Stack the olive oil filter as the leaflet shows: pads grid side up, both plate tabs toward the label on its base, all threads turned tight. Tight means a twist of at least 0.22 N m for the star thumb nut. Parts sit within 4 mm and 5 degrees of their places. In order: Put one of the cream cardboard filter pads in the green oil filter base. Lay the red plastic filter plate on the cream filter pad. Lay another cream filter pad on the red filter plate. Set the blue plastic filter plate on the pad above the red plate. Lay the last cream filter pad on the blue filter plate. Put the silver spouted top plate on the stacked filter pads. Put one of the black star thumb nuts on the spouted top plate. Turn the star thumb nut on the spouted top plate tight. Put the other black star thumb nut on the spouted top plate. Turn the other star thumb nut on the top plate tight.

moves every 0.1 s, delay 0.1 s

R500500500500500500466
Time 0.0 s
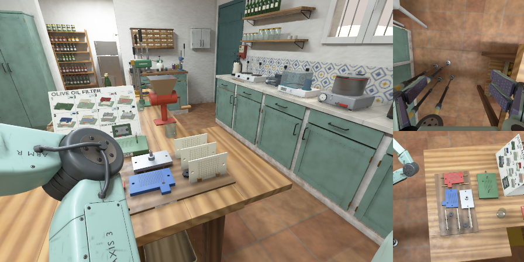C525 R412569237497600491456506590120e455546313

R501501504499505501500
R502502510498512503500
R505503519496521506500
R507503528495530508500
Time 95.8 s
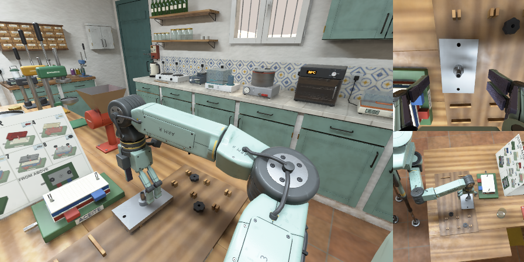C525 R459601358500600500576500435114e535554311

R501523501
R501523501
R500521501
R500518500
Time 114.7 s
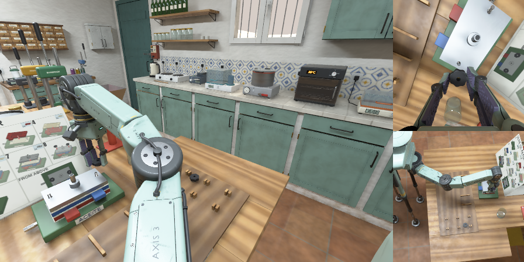C525 R417590382500600500402500522036e482557325

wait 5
R499500499
R499501497
R499502496
R499502496
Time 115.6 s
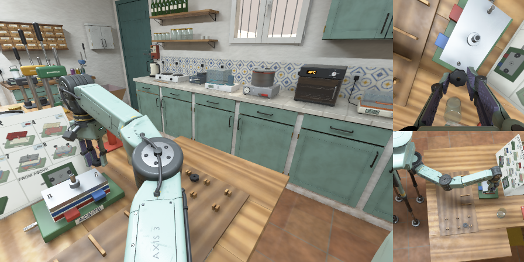C525 R417590381500600500402500522036e483557325

R499502495
R499502494
R499502495
R498502495
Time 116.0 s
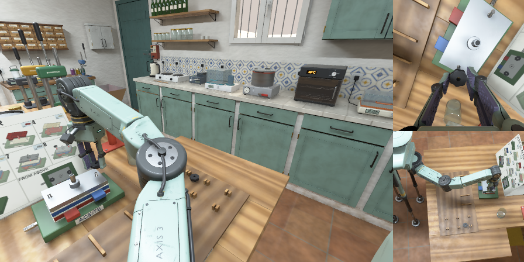C525 R417591379500600500402500522036e484557326

R498502495
R498502495
R499503496
R500504498
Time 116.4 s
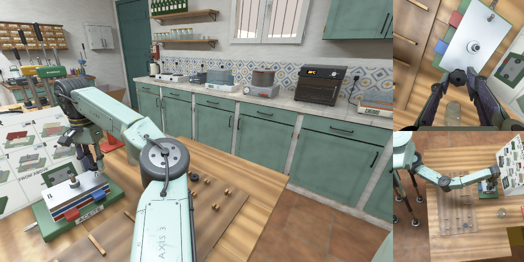C525 R416592377500600500402500522036e485557326

R500504499
R500504499
R500505500
R500505500
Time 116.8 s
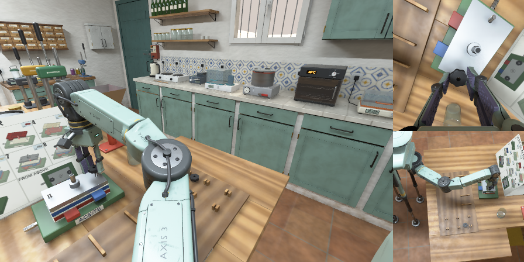C525 R416594377500600500402500522036e486558326

R500505500
R500505500
R500505500
R500504500
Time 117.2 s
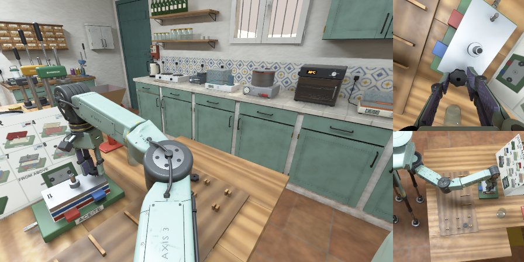C525 R416596377500600500402500522036e487559326

R500504500
R500500500
hold
hold
